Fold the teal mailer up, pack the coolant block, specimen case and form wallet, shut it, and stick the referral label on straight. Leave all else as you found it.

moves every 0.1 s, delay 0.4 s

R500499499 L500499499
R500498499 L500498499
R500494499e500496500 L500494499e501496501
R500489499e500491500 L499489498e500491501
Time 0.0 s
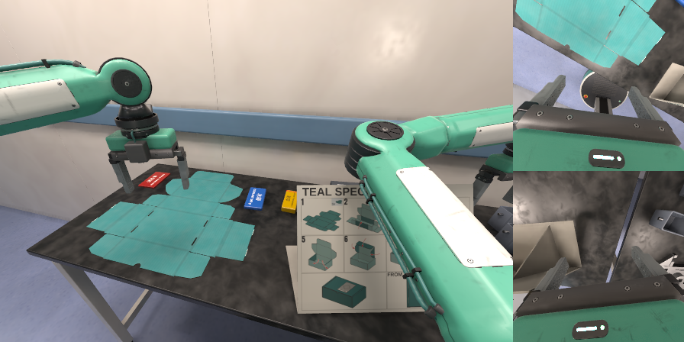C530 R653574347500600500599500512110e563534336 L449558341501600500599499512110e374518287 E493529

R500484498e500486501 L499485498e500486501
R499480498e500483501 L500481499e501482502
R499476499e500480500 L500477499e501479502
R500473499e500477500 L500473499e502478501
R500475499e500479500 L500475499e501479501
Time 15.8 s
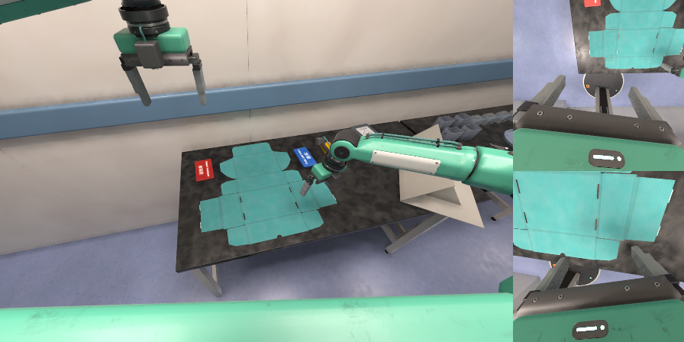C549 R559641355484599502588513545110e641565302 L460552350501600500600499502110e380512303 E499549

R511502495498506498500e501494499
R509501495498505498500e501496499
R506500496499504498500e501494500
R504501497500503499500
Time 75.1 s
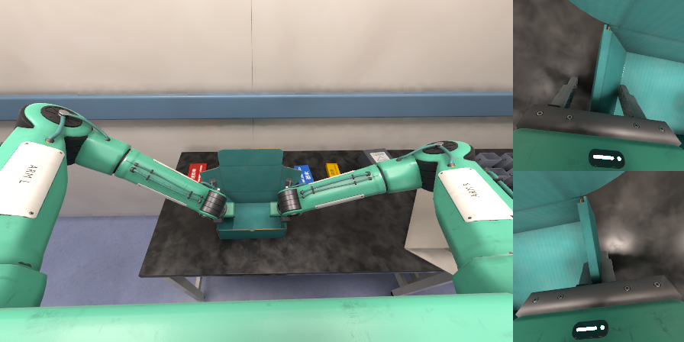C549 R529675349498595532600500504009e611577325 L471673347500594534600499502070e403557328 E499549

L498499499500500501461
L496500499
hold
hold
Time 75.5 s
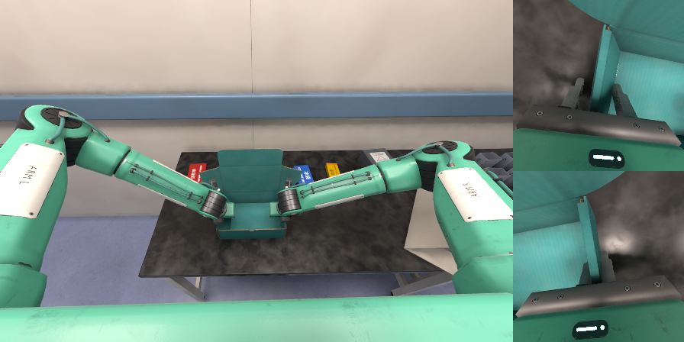C549 R529675349498595532600500504009e610577325 L471673347500594534600499502039e403558328 E499549

L499500499e500503500
L499499499e497507498
L500498499e497507498
L501497499e495508497
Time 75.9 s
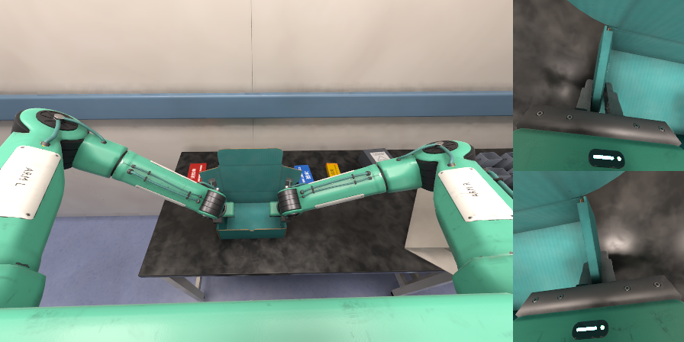C549 R529675349498595532600500504009e610577325 L471672347501594534600499502019e401559327 E499549

L501495499e495506497
L501495499e493507496
L501496499e495505497
Le498500499
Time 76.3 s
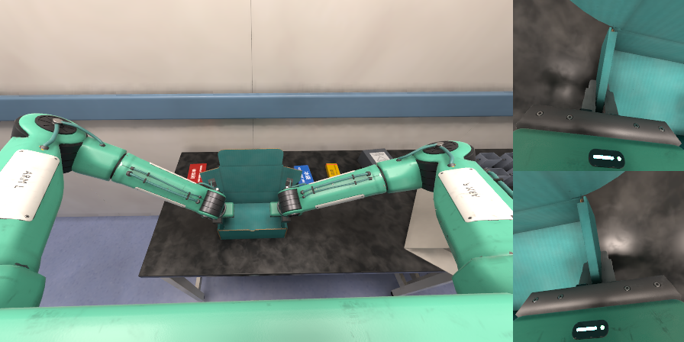C549 R529675349499595532600500504009e611577324 L470672347499594534600500502009e399561326 E499549

hold
hold
R501501499 L502504499500500498504e496509497
R502501499502499499500 L502509499e495518495
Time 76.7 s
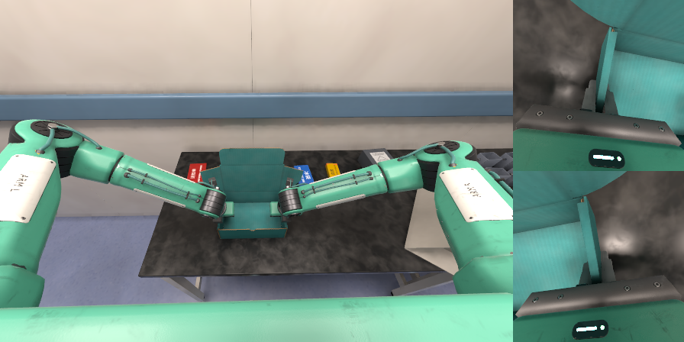C549 R529675349498595532600501504009e611577324 L470671347498594534600501502009e397563325 E499549

R501501499 L500514499e495522494
R500503499 L499518499e499520496
R499507499 L500521499
R499511499 L500520499
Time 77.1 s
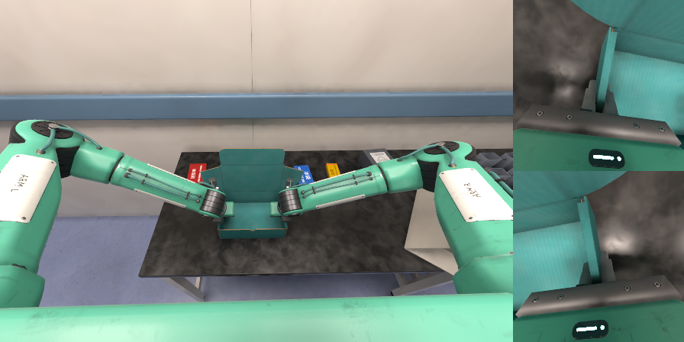C549 R529675349498595532600501504009e611577324 L470672347499594534600501502009e396564325 E499549

R500512499 L499516499500499500504
R500511499 L499514499
R500506499 L499508500
R500501499 L499504500
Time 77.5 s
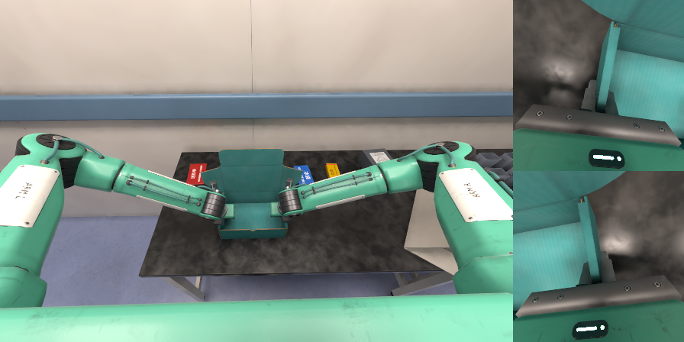C549 R530675350499594533600500504010e611577325 L470676348500594534600500502010e395571324 E499549

R500500499 L499503500502500500500
hold
hold
L500499499500500500500
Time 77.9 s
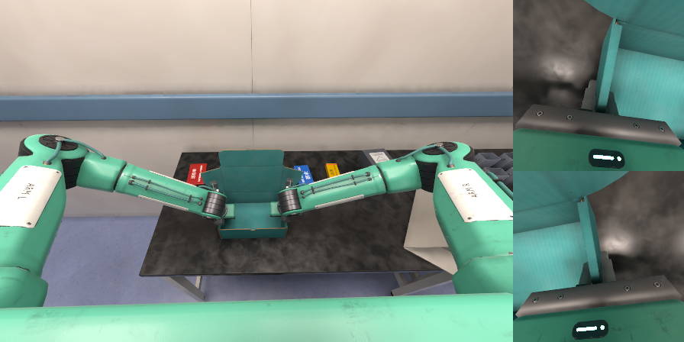C549 R530676350499595533600500504010e611578325 L470677348499595533600500502010e395571324 E499549

hold
hold
hold
L500499499500500500500
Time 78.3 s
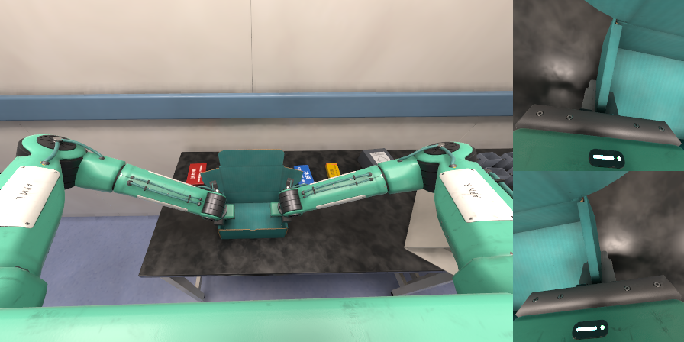C549 R530675349498595533600500504009e611578324 L470676347499595533600500502009e395571323 E499549

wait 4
R500500499502499500540 L500500500501500500536
R500500499502499500540 L500502500502500500500
R500501499501499500540 L500502500502499500500
R500501500501500500540
R500501500501500500540 L499503499501500501500
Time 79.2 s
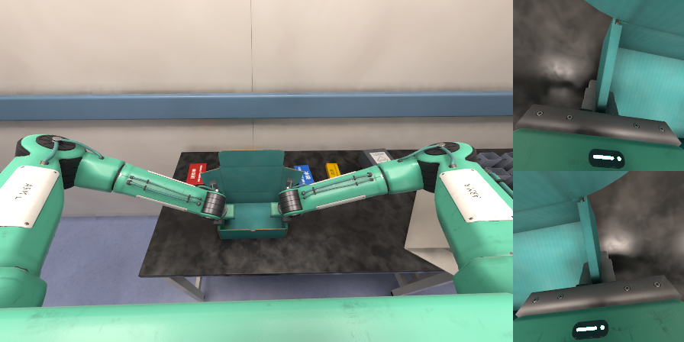C549 R530675349498594533600500504009e611578324 L470676347500595532600500502009e395571323 E499549

R500501500501500500526
hold
hold
hold
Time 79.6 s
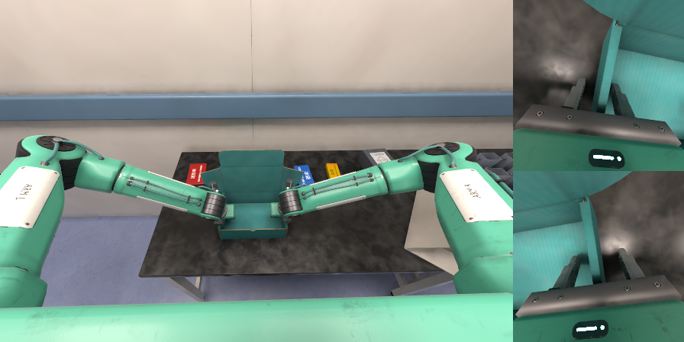C549 R530675349498594534600500505077e611578324 L470676347500594533600499502045e395571323 E499549

R501501499
R501488497 L500490497
R501467493 L500469493e492482499
R500449490e510471501 L500451489e489470498
R500444488500500500500e510467501 L500446487e489466497
R508450489498500500500e515469496 L496451489500503499500e486467492
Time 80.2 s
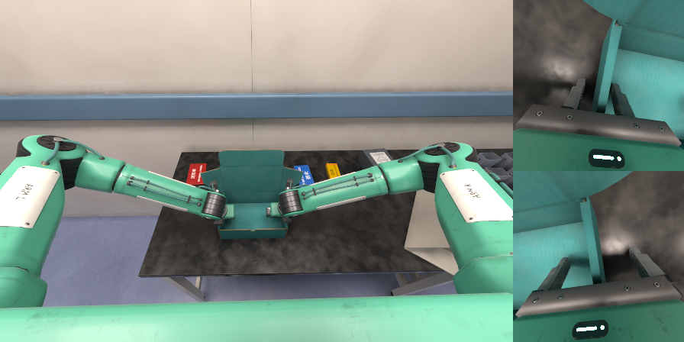C549 R530675349498594534600500505103e611578324 L470676347499594533600500502045e395571323 E499549

R522462491495500499500e526471488 L490458492498509498500
R538475493491500499500e535477478 L483467495497518497500
R553487494487500499500e544480468 L476475496495526495500e455478464
R561494495485500500500e545484462 L470481496494530494500e452489456
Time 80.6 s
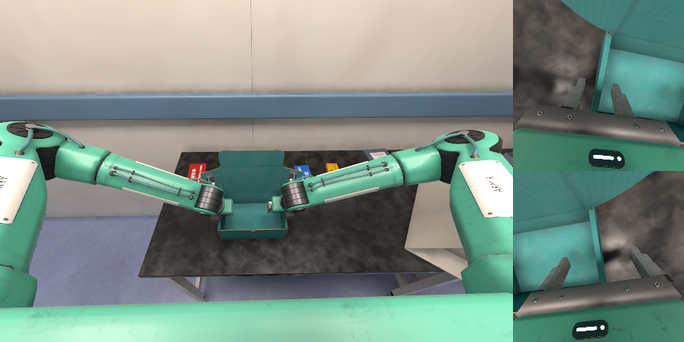C549 R530657345498594534600501505103e616567324 L470659343499594534600500502045e390560322 E499549

R561496496486501500500e540488462 L468483498494531494500e460489458
R556496502487501499500e530491468 L470484499494532494500e469485464
R547498513489500499500e517494480 L473483502496532493500e474495467
R536498528492500499500 L478484506498531493500e479508473
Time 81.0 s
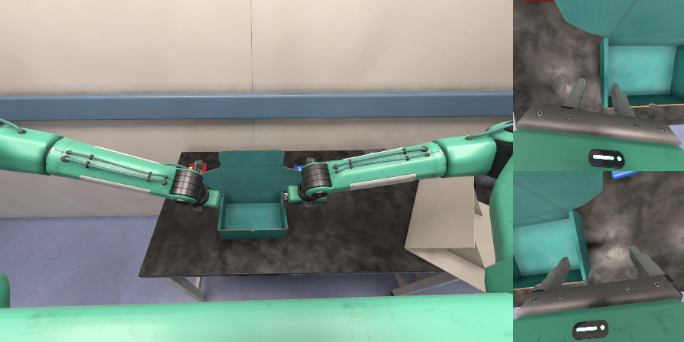C549 R545645342499597522600500505103e630557314 L463644341512595528597495478045e376548312 E499549

R523499544496500499500 L485485512502531493500
R514499556 L494485521507531492500
R509500561e477503526 L503486528512530491500
R504501561500500500500e471503530 L509486531514528490500
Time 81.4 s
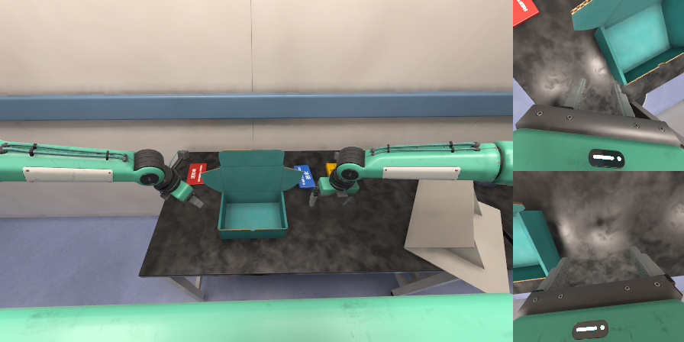C549 R568644344499600504600501505103e644552301 L450637342530595512576484437045e360544295 E499549

R495503559500499500500e465506534 L511486532514527489500
R483506555501498500500 L509488528513523490500
R471508552501498500500 L506491520510517493500
R467512545501498499500 L503494510506510496500
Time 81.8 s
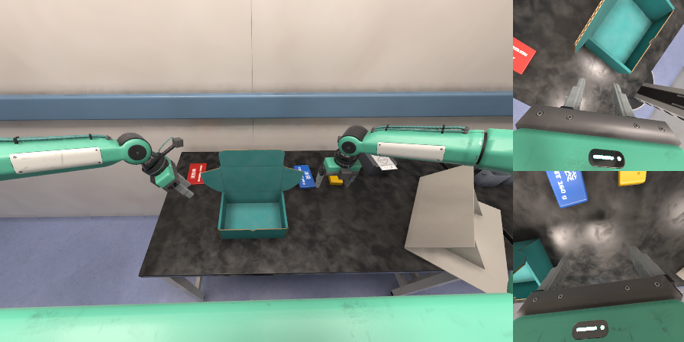C549 R576644366500600500600500505103e639553306 L447631350544590503540484410045e358548291 E499549

R471520534501498499500e452518526 L502497503503504498500
R480529521502498500500
R490536509
R498537501
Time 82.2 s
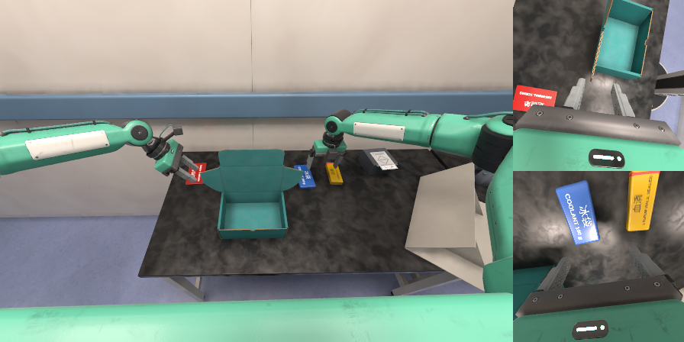C549 R571646390499600499600501507103e623556320 L451625362556583502506498400045e360553294 E499549

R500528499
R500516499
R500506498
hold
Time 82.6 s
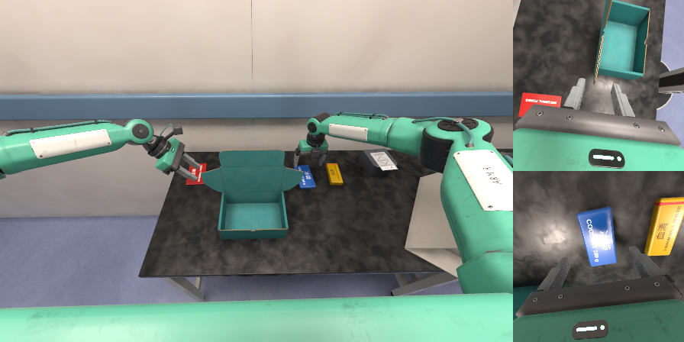C549 R562658401499600499600501509103e608566328 L452626363558582501502500400045e361554295 E499549

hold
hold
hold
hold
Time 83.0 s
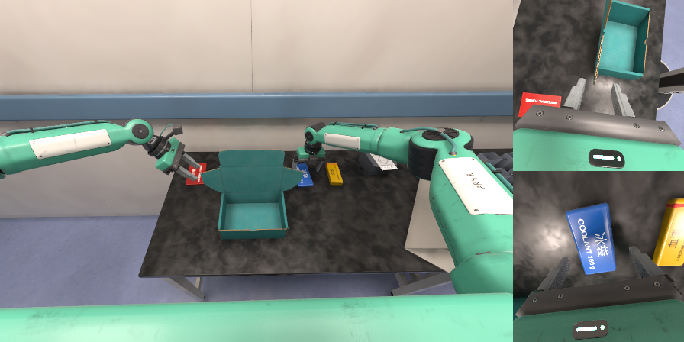C549 R562666401499600500600501509103e606571328 L451625363558582502502500400045e360554295 E499549

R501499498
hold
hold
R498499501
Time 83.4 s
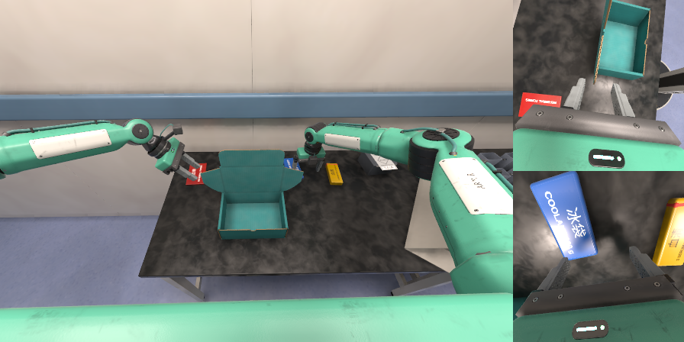C549 R562666401499600500600500509103e606571328 L451625363558582502503500400045e360554295 E499549

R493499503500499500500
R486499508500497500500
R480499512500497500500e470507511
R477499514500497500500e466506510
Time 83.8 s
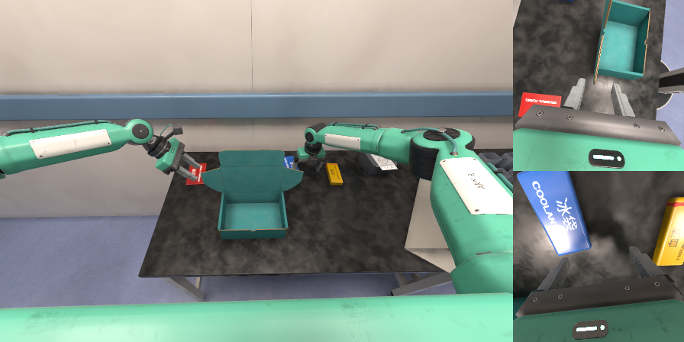C549 R562666401499600500600500509103e606571328 L451625363558582502502500400045e360554295 E499549

R478499513500497500500
R484499509500497500500
R490500505
L501498499
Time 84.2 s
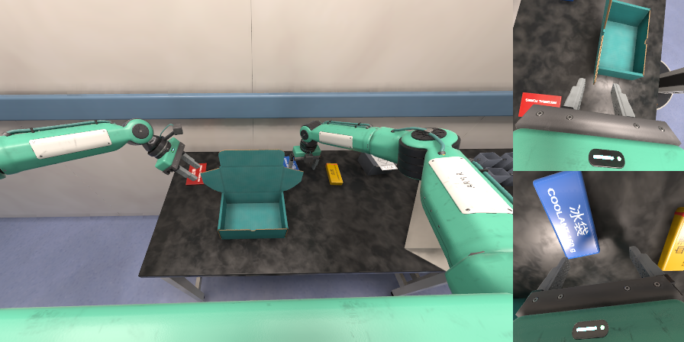C549 R556666405499600500599501512103e599572330 L451625363558582502503500400045e360554295 E499549

hold
hold
R501498499
hold
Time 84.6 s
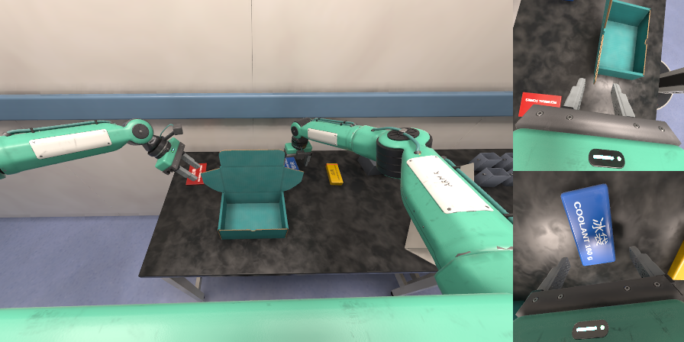C549 R549666409500600499599500516103e590574333 L452626363558582502502500400045e361554294 E499549

hold
R500507499
R500516500
R500521499
R500519499
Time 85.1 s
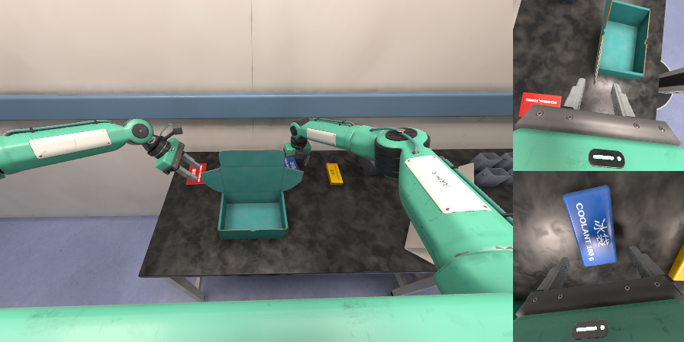C549 R549666410500600500599501516103e589575333 L451625363558582502503500400045e360553295 E499549

R501514499
R501509498
hold
hold
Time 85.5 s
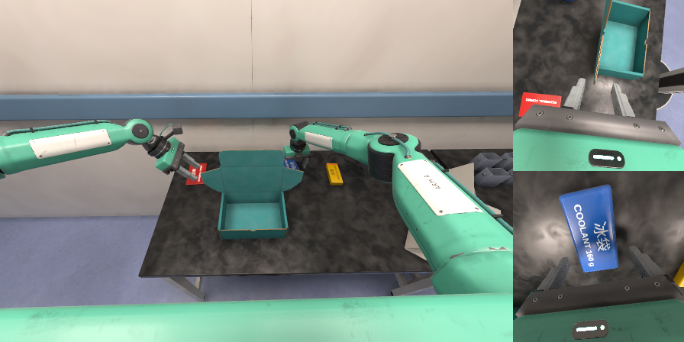C549 R549672410499600499599501516103e586579333 L451625363558582502503500400045e360553295 E499549

hold
hold
hold
hold
